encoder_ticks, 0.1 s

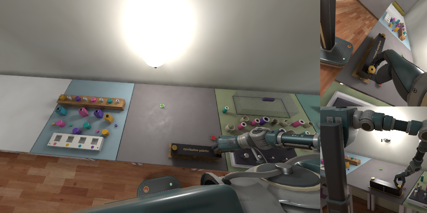R joints 29 85 -94 96 -27 28 52, 229 -361 88, -2 0 -100, 26 97 0, 20, tips 13 28 124, 24 64 125, 7 62 124, -10 41 57, -22 41 52. Torso joints 895. Base. Camera 119 -19 821, 52 -9 -85, -17 -99 0
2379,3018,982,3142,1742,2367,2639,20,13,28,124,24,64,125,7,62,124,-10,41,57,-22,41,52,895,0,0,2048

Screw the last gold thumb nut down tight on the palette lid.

2352,3026,987,3159,1833,2321,2601,21,13,27,124,24,66,125,6,63,124,-10,41,58,-22,41,53,895,0,0,2048
